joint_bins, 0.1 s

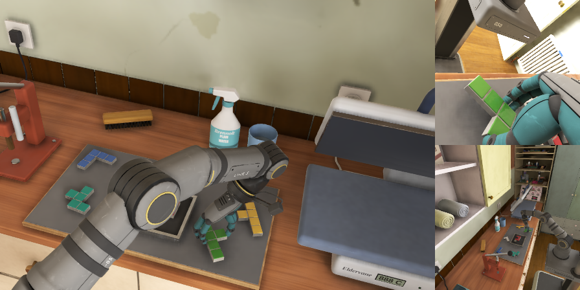R joints 28 53 -6 60 18 102 -160, 441 -194 912, 0 0 -100, -58 81 -1, 44, tips 13 11 105, 17 67 105, 3 67 106. Torso joints 536. Base. Camera -159 -302 1656, 76 16 -62, 26 -96 8

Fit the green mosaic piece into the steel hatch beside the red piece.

130 121 127 138 139 119 146 92 128 128 128 128 128 128 128 128 128 128 128 128 128
